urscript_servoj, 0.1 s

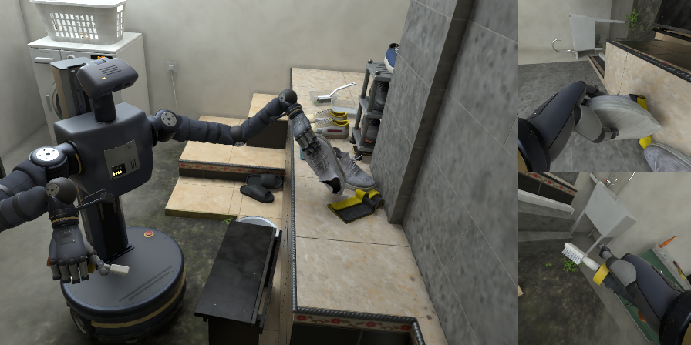R joints 76 72 -53 122 51 -96 63, 517 -375 832, 17 -12 -98, 89 -41 21, 0, tips 65 96 78, 21 42 88, 5 38 83, -11 38 76, -29 41 67. L joints 49 60 3 85 76 -86 -81, 582 528 882, 65 34 -68, -44 90 3, 57, tips 17 -10 125, 21 -82 125, 4 -81 125, -13 -75 122, -27 -87 110. Torso joints 398. Base. Camera 1224 -623 1564, -52 67 -53, 76 64 6
servoj([1.3253, 1.2481, -0.9241, 2.1349, 0.8961, -1.6765, 1.1007]) # right
rq_move(255) # right
set_thumb([0.065, 0.096, 0.078]) # right
set_index([0.021, 0.042, 0.088]) # right
set_middle([0.005, 0.038, 0.083]) # right
set_ring([-0.011, 0.038, 0.076]) # right
set_little([-0.029, 0.041, 0.067]) # right
servoj([0.8535, 1.0437, 0.0472, 1.4764, 1.3271, -1.4972, -1.4106]) # left
rq_move(103) # left
set_thumb([0.017, -0.010, 0.125]) # left
set_index([0.021, -0.082, 0.125]) # left
set_middle([0.004, -0.081, 0.125]) # left
set_ring([-0.013, -0.075, 0.122]) # left
set_little([-0.027, -0.087, 0.110]) # left
set_torso([0.398])
set_base([0.000, 0.000, 0.0000])

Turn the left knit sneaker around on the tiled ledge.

servoj([1.3253, 1.2500, -0.9231, 2.1352, 0.8982, -1.6760, 1.1002]) # right
set_thumb([0.064, 0.095, 0.080]) # right
set_index([0.021, 0.041, 0.082]) # right
set_middle([0.005, 0.038, 0.076]) # right
set_ring([-0.011, 0.037, 0.072]) # right
set_little([-0.029, 0.041, 0.066]) # right
servoj([0.7002, 1.0318, 0.1293, 1.5238, 1.3180, -1.4046, -1.4564]) # left
rq_move(143) # left
set_thumb([0.018, -0.047, 0.116]) # left
set_index([0.020, -0.060, 0.121]) # left
set_middle([0.005, -0.069, 0.122]) # left
set_ring([-0.012, -0.074, 0.122]) # left
set_little([-0.027, -0.088, 0.110]) # left
